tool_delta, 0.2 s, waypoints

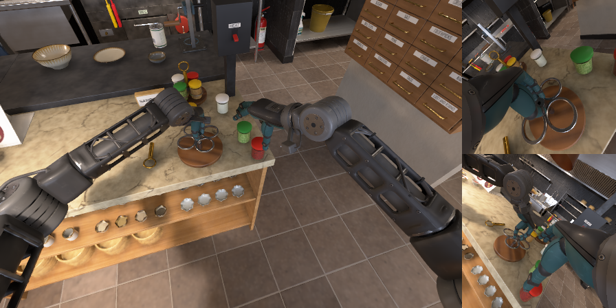R 57 427 421, -23 94 25, -64 -34 69, 96, tips 15 -12 123, 24 105 124, 6 106 125, -10 40 66. L -112 539 519, 1 100 -1, -13 0 -99, 18, tips 14 -27 124, 24 -59 126, 6 -62 125, -11 -44 55. Head 16 52. Camera 627, 0 78 62, 100 0 0

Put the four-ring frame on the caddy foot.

R500500500t500500500i499500500m500500500r500500500 L500500507500500500485t503479493i498512496m499510496r500500500
